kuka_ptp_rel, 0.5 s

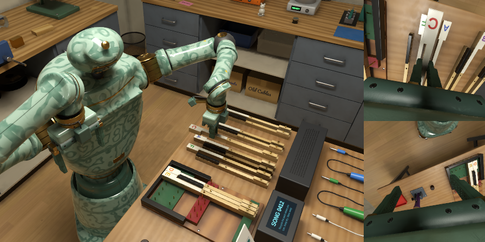R joints 142 54 -75 122 -105 147 -158, 346 -225 1105, 0 0 -100, 0 100 0, 110. L joints 128 55 -103 122 137 -106 110, 456 231 914, 0 0 -100, -18 98 0, 12. Torso joints 182. Base. Camera 903 -476 1707, -49 57 -66, 77 64 -1

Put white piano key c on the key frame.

R: PTP_REL {A1 -0.02, A2 -0.05, A3 -0.02, A4 -0.04, A5 -0.02, A6 -0.02, A7 0.01}
L: PTP_REL {A1 -2.96, A2 -24.40, A3 0.87, A4 -12.39, A5 -2.08, A6 6.60, A7 8.15}
L: GRIP(0.2)
